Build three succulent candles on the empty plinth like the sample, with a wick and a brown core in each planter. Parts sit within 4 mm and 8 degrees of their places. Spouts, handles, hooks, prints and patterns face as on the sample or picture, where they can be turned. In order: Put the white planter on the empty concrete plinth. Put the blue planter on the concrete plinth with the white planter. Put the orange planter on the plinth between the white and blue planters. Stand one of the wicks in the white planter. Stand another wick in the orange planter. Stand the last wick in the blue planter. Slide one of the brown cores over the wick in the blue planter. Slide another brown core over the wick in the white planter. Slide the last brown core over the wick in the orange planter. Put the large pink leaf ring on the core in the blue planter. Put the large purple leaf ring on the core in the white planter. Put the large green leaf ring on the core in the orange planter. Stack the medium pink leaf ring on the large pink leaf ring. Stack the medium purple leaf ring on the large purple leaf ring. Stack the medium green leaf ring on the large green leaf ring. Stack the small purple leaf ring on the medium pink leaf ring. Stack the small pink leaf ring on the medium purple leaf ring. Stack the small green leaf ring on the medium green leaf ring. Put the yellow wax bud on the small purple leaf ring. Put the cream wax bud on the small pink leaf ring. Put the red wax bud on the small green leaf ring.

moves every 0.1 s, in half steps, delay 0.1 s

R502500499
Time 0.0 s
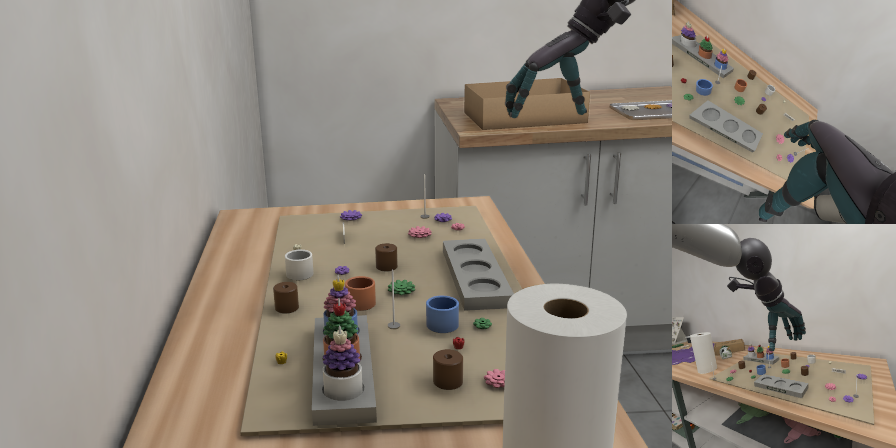C521 R587576576500600500400500506096t515488623i521606624m504606625r487607622l472604602e682493530

B505500500
B518500500
B534500500
B546500500
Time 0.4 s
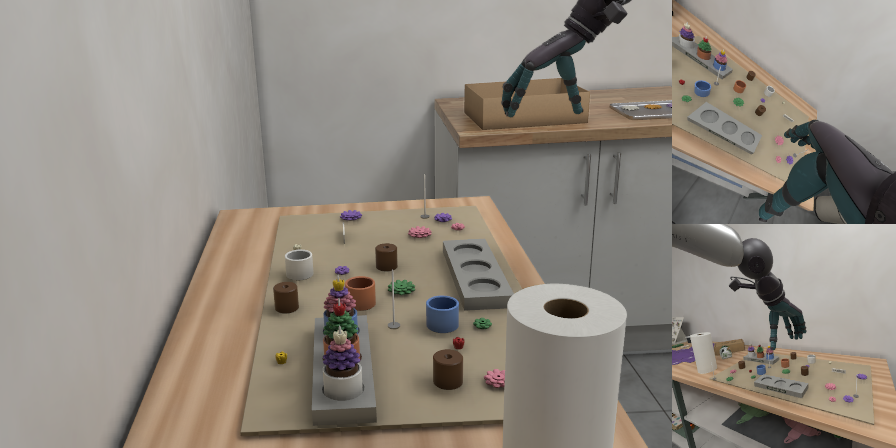C521 R584575576500600500400500506096t515488623i521606624m504606625r487607622l472604602e680493530

B550500500
R499500502 B545500501
B533500501
B515500500
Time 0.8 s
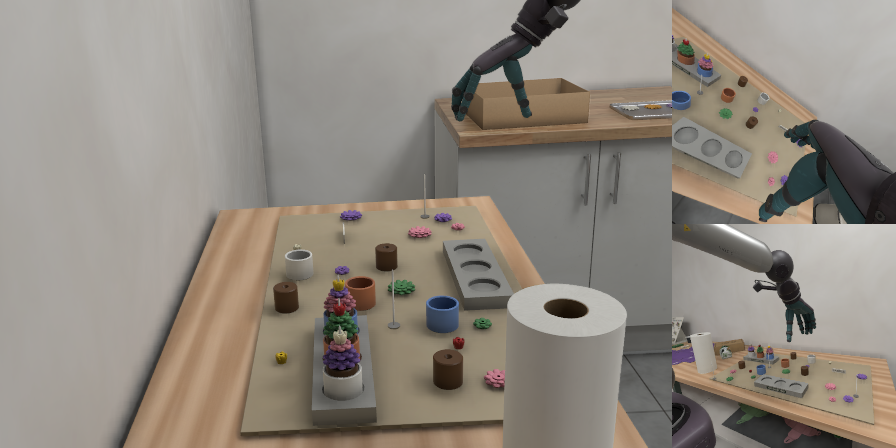C521 R562576577500600500400500506096t515488623i521606624m504606625r487607622l472604602e659493532

hold
hold
hold
R494502500
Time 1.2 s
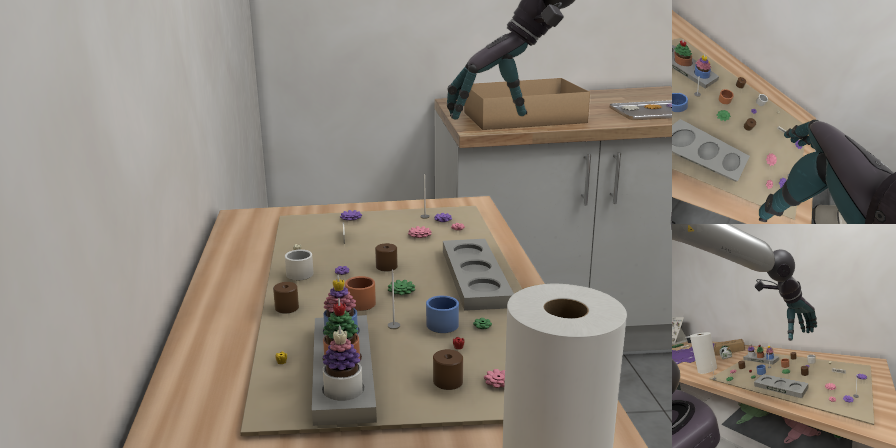C521 R562576578500600500400500506096t515488623i521606624m504606625r487607622l472604602e656493532

hold
hold
hold
hold
hold
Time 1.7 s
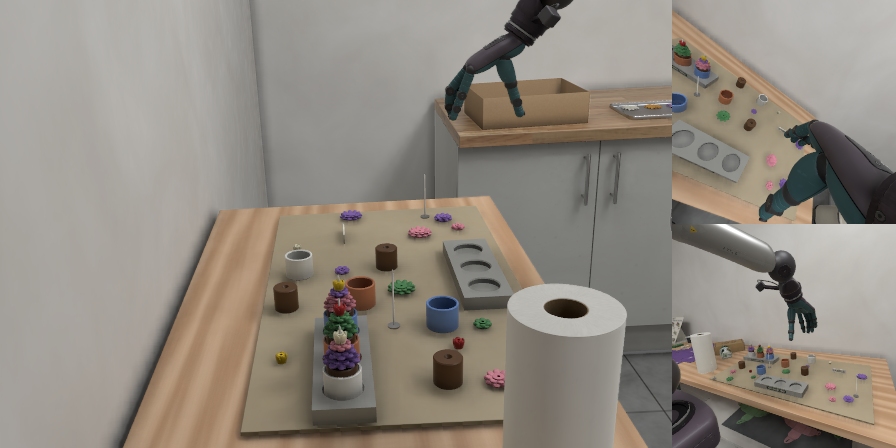C521 R561576578500600500400500506096t515488623i521606624m504606625r487607622l472604602e656493532

Ri501500500r500495501
Rm501500500r500472499l501485506
Ri502500500m502500500r501440477l505454502
Rr502442452l507437477
Rr505467448l506453454
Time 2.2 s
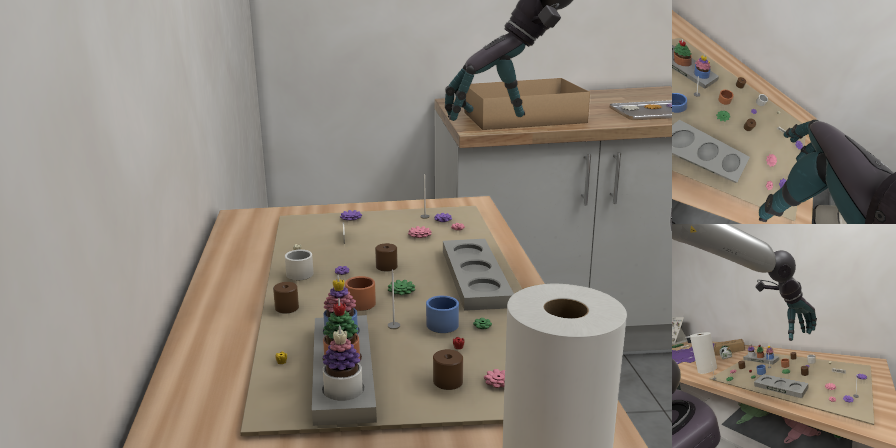C521 R561576578500600500400500506096t515488623i523605624m505606625r485558611l473571608e656493532

Rr502493468l504483460
Rr500500489l500499479
Rr500500497l501500496
R491504498l501500496
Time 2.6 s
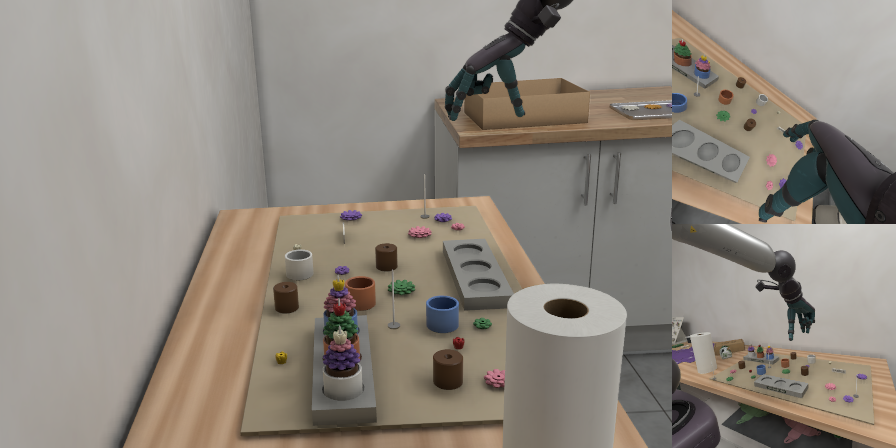C521 R561576578500600500400500506096t515488623i523606624m506606625r490540567l478539562e656493532

R467516493l501500498
R438532486500498500500l500501498
R410546482
R392554478t500509501i500488501m500491500
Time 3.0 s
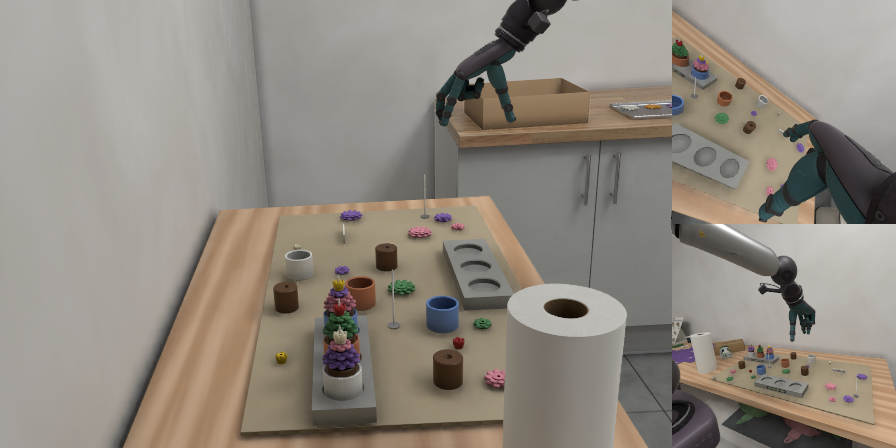C521 R555579576500600500400500505096t515488623i523606624m506606625r490540566l479539560e652493534

R383560475500498500500t500512501i500485501m500488500
R380560473501498502500t500513501i501487500m500488500
R378562472501496502500t500512500i501489500m500488500
R378560474t500506500i500495500m500489500
